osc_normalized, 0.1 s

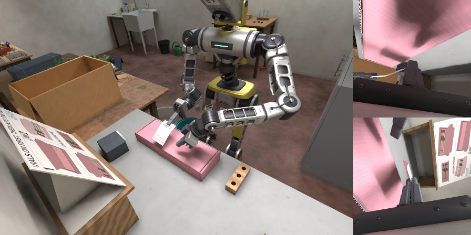R 481 -62 949, 95 -6 -30, 30 -1 95, 0. L 541 43 920, 27 -61 -75, 92 40 0, 0. Base. Camera 955 456 1535, -56 -55 -62, -64 77 -11

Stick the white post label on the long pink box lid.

[-0.026, 0.052, -0.011, 0.002, -0.015, 0.010, 1.00, 0.000, 0.000, 0.000, 0.000, 0.000, 0.000, 1.00, 0.000, 0.000, 0.000]
